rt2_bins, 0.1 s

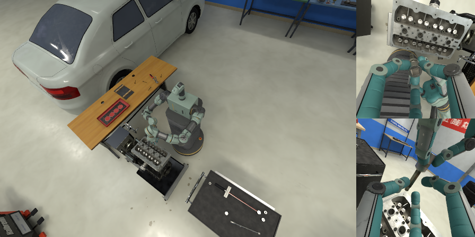R 513 -31 1139, 74 67 0, 67 -74 -4, 25, tips 0 -21 146, 18 10 147, -18 10 146. L 530 -11 1195, 11 -6 -99, 68 -73 12, 17, tips 0 15 145, 15 -10 144, -13 -9 145. Base. Camera 759 556 2515, -37 -33 -87, -55 83 -9

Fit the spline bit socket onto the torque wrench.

0 130 130 128 128 128 128 210 128 128 128 128 128 128 128 128 128 128 128 128 128 129 114 252 128 128 128 128 128 128 128 128 128 128 128 128
